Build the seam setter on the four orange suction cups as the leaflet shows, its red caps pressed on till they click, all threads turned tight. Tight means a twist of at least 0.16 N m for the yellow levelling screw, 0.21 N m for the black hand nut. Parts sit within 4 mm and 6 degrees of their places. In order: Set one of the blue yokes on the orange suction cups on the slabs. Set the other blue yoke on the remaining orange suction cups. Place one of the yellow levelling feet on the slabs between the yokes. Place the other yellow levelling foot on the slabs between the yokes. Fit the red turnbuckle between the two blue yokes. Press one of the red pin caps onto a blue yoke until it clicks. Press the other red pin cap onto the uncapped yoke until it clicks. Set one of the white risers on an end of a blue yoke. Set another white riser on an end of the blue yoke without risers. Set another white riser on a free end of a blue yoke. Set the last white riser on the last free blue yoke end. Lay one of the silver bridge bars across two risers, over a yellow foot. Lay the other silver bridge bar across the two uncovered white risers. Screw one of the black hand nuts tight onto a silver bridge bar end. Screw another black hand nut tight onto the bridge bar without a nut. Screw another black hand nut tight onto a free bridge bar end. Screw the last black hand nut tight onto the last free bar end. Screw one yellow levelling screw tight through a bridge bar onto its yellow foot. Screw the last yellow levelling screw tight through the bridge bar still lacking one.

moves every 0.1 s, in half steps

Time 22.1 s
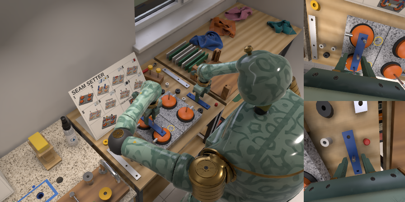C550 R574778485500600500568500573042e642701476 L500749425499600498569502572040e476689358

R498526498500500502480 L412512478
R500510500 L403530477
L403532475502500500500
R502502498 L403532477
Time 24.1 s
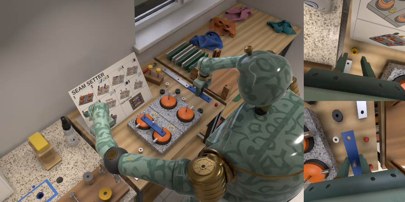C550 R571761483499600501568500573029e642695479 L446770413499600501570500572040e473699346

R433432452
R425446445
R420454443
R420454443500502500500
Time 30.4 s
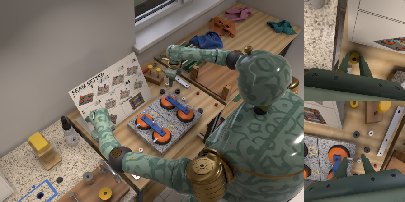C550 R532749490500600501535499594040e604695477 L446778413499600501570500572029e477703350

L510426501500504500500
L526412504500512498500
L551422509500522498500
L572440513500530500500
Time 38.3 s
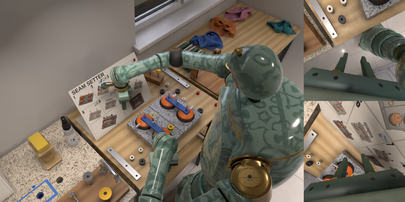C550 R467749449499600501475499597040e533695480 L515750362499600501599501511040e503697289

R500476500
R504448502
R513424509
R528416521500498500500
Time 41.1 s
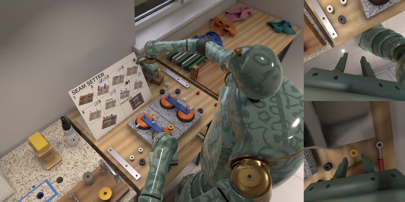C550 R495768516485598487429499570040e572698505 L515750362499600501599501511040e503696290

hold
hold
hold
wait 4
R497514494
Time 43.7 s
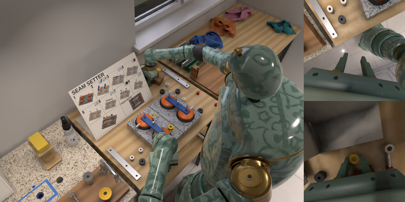C550 R494781515486598487429499570029e568704501 L515750362499600501599501511040e503697290

R500476500
R500448500
R502420500
R502402500
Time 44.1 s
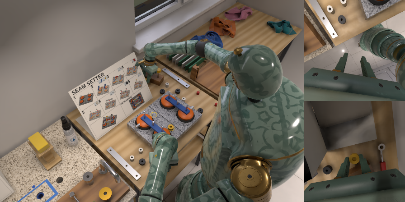C550 R495768515486598487429499570029e571699504 L515750362499600501599501511040e503697290

R500396500
R500394498
R500392496
R501394492498498500500
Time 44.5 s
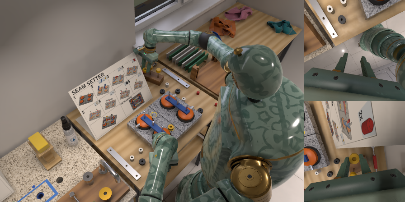C550 R494745514485598487429499570029e574690508 L515750362499600501599501511040e503697290

R507410465498492500500
R514434434500484498500
R520466412500478498500
R523494397498476498500
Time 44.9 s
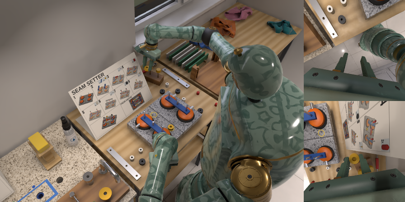C550 R498733500487598486420498561029e576685510 L515750362499600501599501511040e503697290

R524510395498476498500
R522514393498474500500
R522514393498474500500
R524514393500474498500
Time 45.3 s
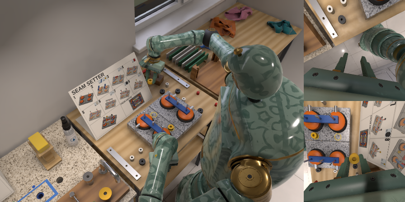C550 R502736477490598484411499545029e576687510 L515750362499600501599501511040e503697290

R524514391500474498500
R522518395498476498500
R520534408498478500500
R517552426498482500500
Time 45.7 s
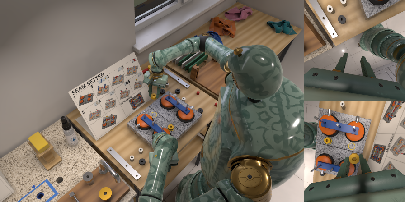C550 R507743456494598482404499528029e570692507 L515750362499600501599501511040e503696290

R512570453498488500500
R506578479
R503564494
R502542500
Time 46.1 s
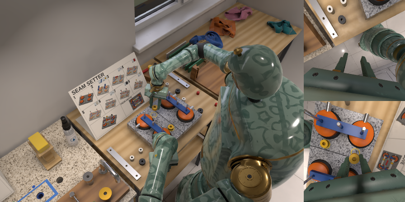C550 R508757451495598481403500525029e569700504 L515750362499600501599501511040e503697290

R500520500
R500506500
hold
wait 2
R500512496
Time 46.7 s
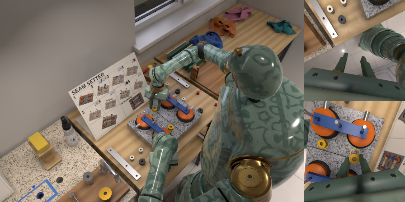C550 R508759451495598482403499525029e570701503 L515750362499600501599501511040e503697290

R497526494
R496534496
R498536498
R500528498
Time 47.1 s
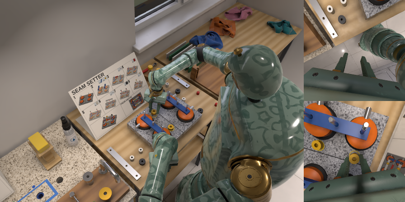C550 R507766450495598481403500525029e569705501 L515750362499600501599501511040e503697290

R500518500500500500511
R500508500
hold
hold
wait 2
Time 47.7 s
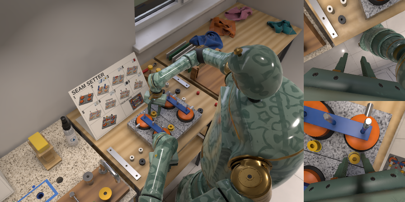C550 R507768450495598481403500525040e569706501 L515750362499600501599501511040e503696290

R502476500
R501452506500506500500
R499442530500532496500
R497446557499562490487
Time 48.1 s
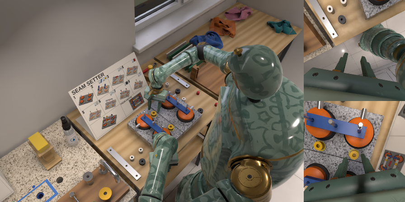C550 R507760453494598482406501535040e570701503 L515750362499600501599501511040e503697290

R497462577499582488500
R496482587497594486500
R496490591495598486500
R496492591495598488500
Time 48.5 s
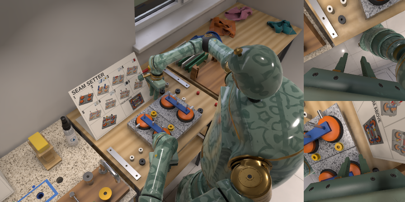C550 R506755471492598484450510586027e577693508 L515750362499600501599501511040e503697289

R496492591497596490500
R496492591497596490500
R494492591495598492500
R494492591495598494500
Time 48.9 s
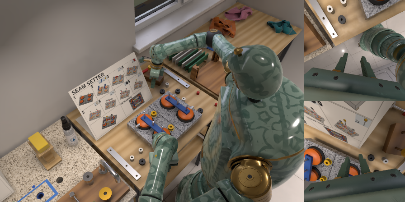C550 R505753491488599488522515597027e582688510 L515750362499600501599501511040e503697289

R496490591498598496500
R496490591498596500500
R494490591496596502500
R495490593496598504500
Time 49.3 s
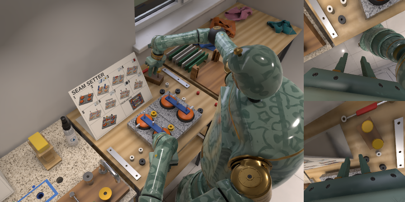C550 R504751511483598495581517556027e585685511 L515750362499600501599501511040e503697289

R495490593497598508500
R494492591495596513500
R496492589493596515500
R496494591492596517500
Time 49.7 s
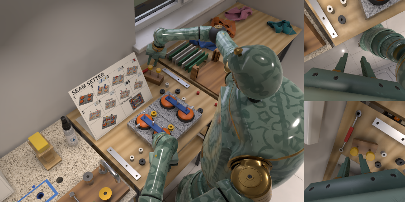C550 R503750531475597506596525487027e586683512 L515750362499600501599501511040e503697289

R494510589492590519500
R493534579492580519500
R497560553495554514500
R498574524499528508500
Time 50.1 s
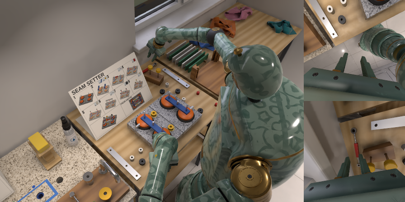C550 R502756548470594516569533436027e583687511 L515750362499600501599501511040e503697289

R501566506
R502548500
R500524498
R500508498e496496500
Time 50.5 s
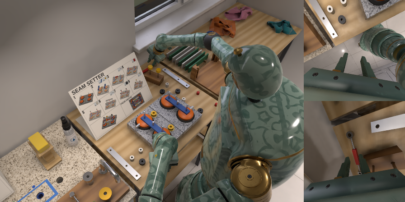C550 R502767549469594517565534432027e580692509 L515750362499600501599501511040e503697289

hold
hold
hold
hold
R496514500
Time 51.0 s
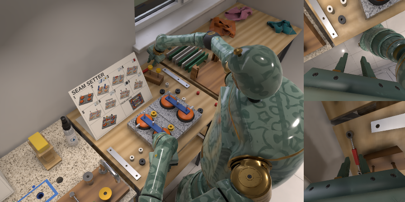C550 R502767549469594517566534433027e580691509 L515750362499600501599501511040e503697290

R490528503
R488536503
R488534505
R490532505
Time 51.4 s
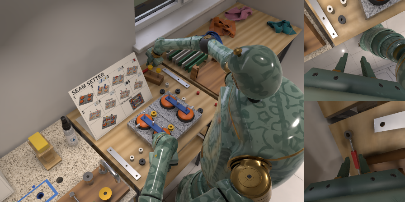C550 R499774550469594517566534433027e575696507 L515750362499600501599501511040e503697290

R490528505
R492522503
R494514503
R498506502
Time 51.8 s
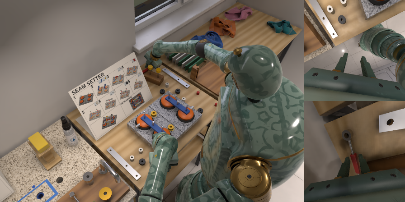C550 R498780551469594517566534433027e570700504 L515750362499600501599501511040e503697290

hold
hold
R500500500500500500483
hold
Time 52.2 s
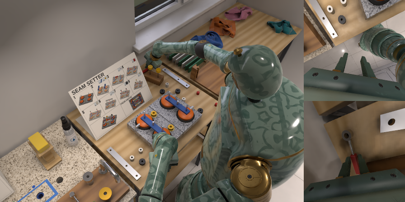C550 R498780551469594517566534433020e570701504 L515750362499600501599501511040e503697290

hold
hold
R502504500500500500500
hold
hold
